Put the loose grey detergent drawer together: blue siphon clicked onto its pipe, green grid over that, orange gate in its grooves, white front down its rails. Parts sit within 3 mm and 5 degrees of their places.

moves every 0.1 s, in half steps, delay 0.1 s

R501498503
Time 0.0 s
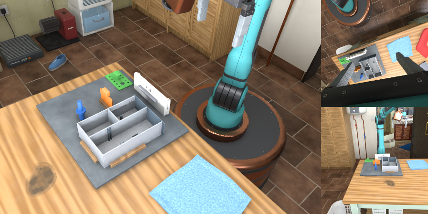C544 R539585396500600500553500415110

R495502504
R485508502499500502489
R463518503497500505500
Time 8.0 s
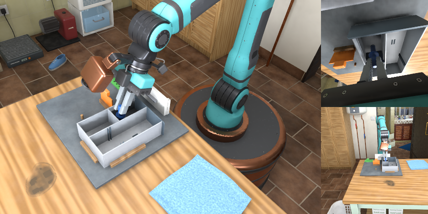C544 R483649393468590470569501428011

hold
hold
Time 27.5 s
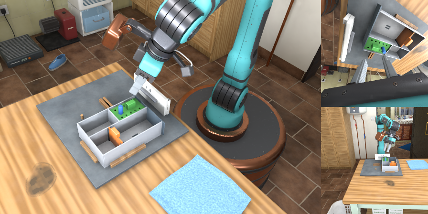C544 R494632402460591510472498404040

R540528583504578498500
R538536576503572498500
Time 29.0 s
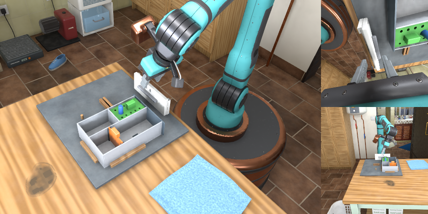C544 R503645420475592531423500437040

R502512501
R502510501500500500460
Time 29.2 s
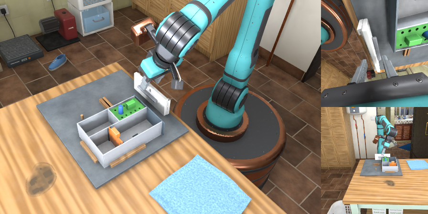C544 R503646420475592531423500437040

hold
hold
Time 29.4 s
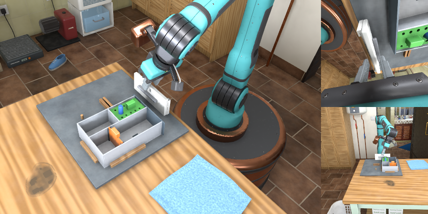C544 R503647420475592531423500437019

hold
R502496501
R502486501
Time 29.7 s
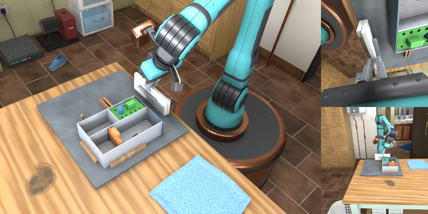C544 R503647420475592531423500437011

R502472501499498502500
R500448500500488500500
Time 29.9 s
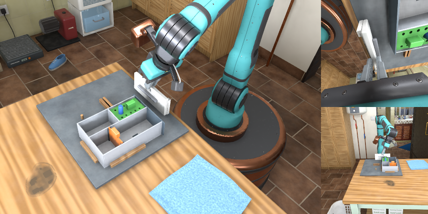C544 R503646420475592531423500437011

R498434496500474500500
R495432489500454500500
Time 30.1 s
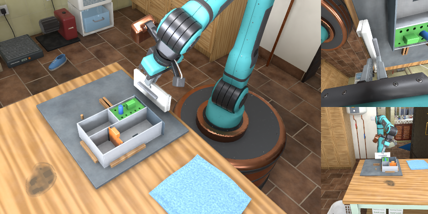C544 R503642420474592530425500434011

R496442485499438502500
R497456482499426502500
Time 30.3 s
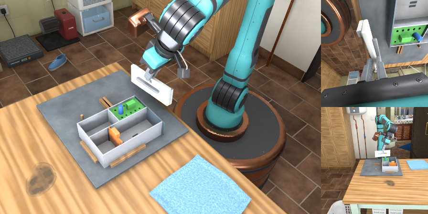C544 R503636419470592526435501424011

R496464482499422501500
R496470478498422501500
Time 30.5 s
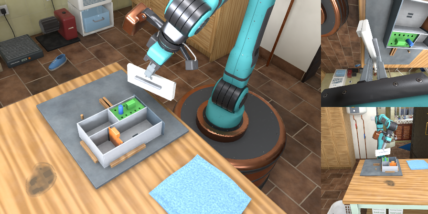C544 R502633417465592519454500411011

R497474479498422501500
R497478479498422501500
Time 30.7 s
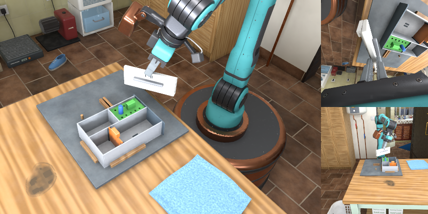C544 R502631415462592510475501403011

R500480479498422501500
R500482480498422500500
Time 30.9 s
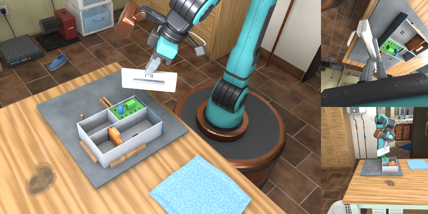C544 R501629413460592501499501400011

R500484480498424500500
R501486480498424500500
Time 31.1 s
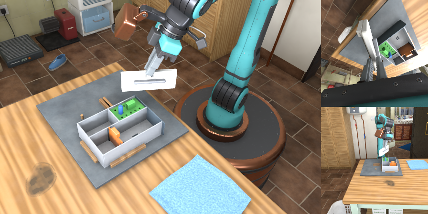C544 R502628411461592492522500402011

R503488480498422500500
R503488480499422502500
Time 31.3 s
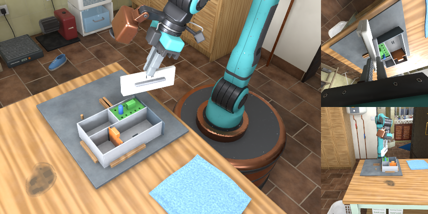C544 R501627409464592483543500410011

R506490481499422502500
R505490482497424501500
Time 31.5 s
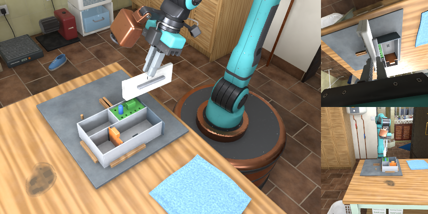C544 R502626408469592475563501422011

R506492482498422499500
R506494484499422499500
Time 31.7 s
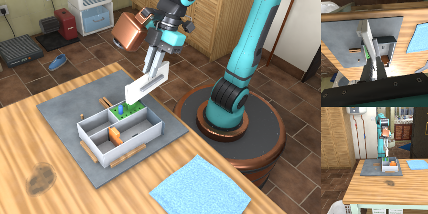C544 R502625406475592469579500439011

R507496483500422500500
R507498485500422500500
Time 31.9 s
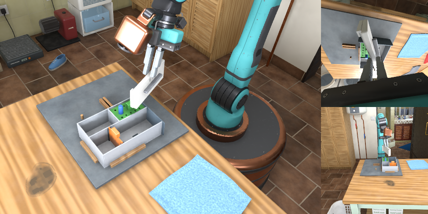C544 R502625404483592464591500459011

R508498485500422500500
R508500486499422498500
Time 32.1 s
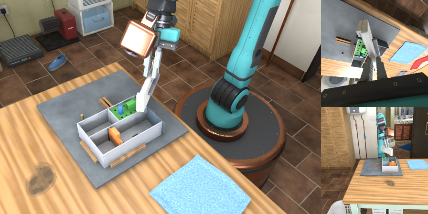C544 R503625403492592461598501481011

R507502486499424498500
R507506489500424498500
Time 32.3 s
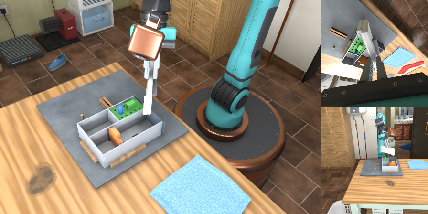C544 R504625402501592460600500504011

R508508490500424500500
R507516491500426500500
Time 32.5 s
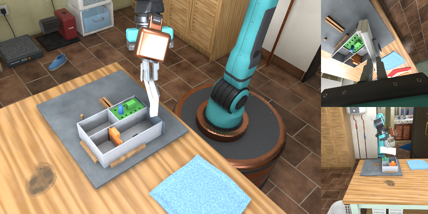C544 R504626401510592461596500526011

R506522491500432498500
R504524495501448498500
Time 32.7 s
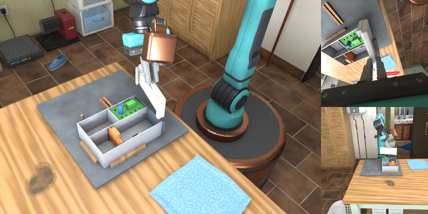C544 R505627400518592464588501547011

R503524497501468498500
R504516500
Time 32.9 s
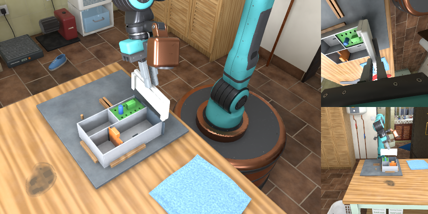C544 R505630399524592468580500560011

R503506502
R502500501500498500500
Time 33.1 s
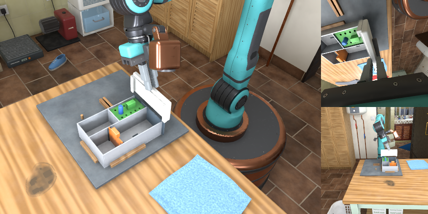C544 R505631399525592469578500563011

hold
hold
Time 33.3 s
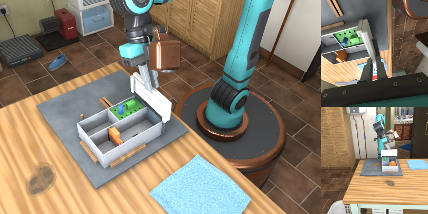C544 R505631399526592469577500563011

R501502503
R501506503499500502500
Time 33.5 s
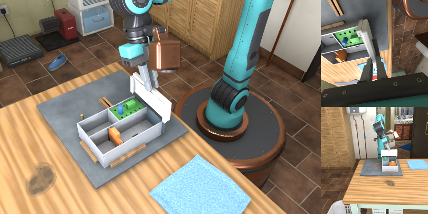C544 R505632399526592469577500563011

R501512503
R502514501
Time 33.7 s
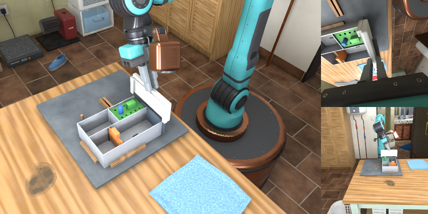C544 R505632399525592469577500563011

R502522501
R502530501
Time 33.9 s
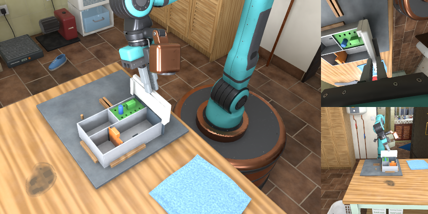C544 R505634399525592469577501563011

R502540501
R502544501
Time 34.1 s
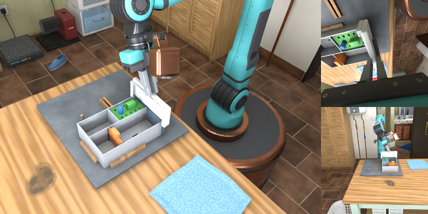C544 R505637399525592469577500563011

R502544501
R502540504
